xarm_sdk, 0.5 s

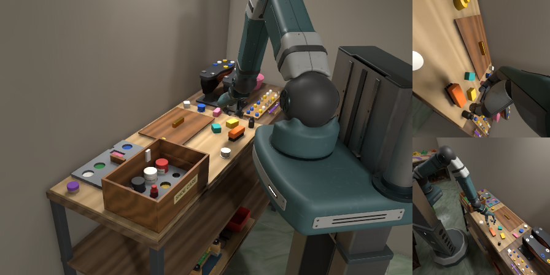R 41 -584 126, -51 -33 -80, 68 -72 -13, 21, tips 15 22 124, 15 72 125, 7 43 74. Base. Camera 419 673 774, -18 -85 -50, -98 19 4
arm.set_servo_cartesian([40.5, -584.3, 126.1, -170.6, 36.2, 48.6])
arm.set_gripper_position(183)
arm.move_thumb(15.5, 22.0, 124.1)
arm.move_index(14.9, 71.9, 124.9)
arm.move_middle(6.6, 43.4, 74.4)
base.move(0.0, 0.0, 0.0)

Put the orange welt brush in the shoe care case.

arm.set_servo_cartesian([24.8, -604.2, 81.4, -169.9, 39.0, 49.8])
arm.set_gripper_position(185)
arm.move_thumb(15.6, 21.7, 124.1)
arm.move_index(14.7, 71.7, 124.9)
arm.move_middle(6.6, 43.6, 74.0)
